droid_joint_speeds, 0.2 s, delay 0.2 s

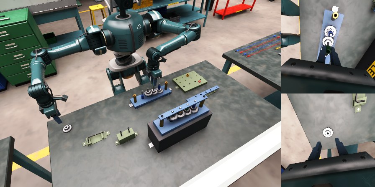R joints 115 92 -115 90 -91 91 -91, 360 -566 119, -1 -1 -100, 100 0 -1, 46. L joints 97 18 -97 105 -85 85 -5, 389 13 125, 0 2 -100, 100 -2 0, 15. Torso joints 414. Base. Camera 1007 -358 779, -64 28 -72, 46 89 -6

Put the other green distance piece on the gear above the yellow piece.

[0.00, 0.00, 0.00, 0.00, 0.00, 0.00, 0.00, 0.58, -0.06, -0.02, -0.04, -0.01, -0.07, -0.05, 0.01, 1.00, 0.000, 0.000, 0.000, 0.00]
